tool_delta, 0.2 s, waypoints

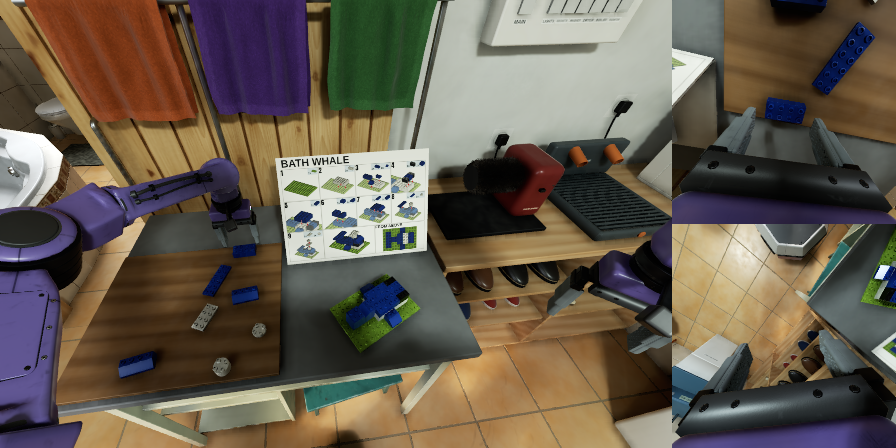R 398 397 189, 0 100 0, -82 0 57, 94. L -268 560 512, 0 100 -1, -99 0 -16, 76. Base. Camera 635, 0 70 71, 100 0 0

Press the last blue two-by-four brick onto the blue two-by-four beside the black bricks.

R500500500 L497502515500499500500
